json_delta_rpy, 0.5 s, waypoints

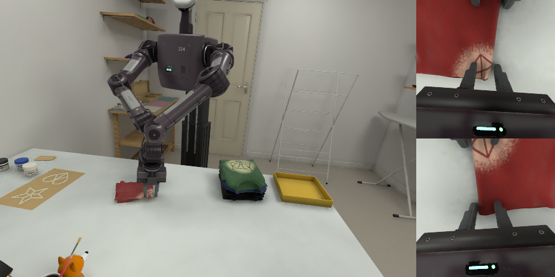R 420 71 15, 12 2 -99, 66 -75 6, 32. L 500 141 14, -3 -10 -99, -66 75 -6, 32. Base. Camera 1079 661 548, -85 -40 -34, -45 89 7

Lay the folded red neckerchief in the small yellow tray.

{"right": {"position": {"x": 4.1, "y": -5.0, "z": -1.6}, "rotation": {"roll": 0.2, "pitch": 0.0, "yaw": -0.1}, "grip": 0.16}, "left": {"position": {"x": 3.1, "y": -3.9, "z": -1.1}, "rotation": {"roll": -0.2, "pitch": 0.0, "yaw": 0.0}, "grip": 0.16}}
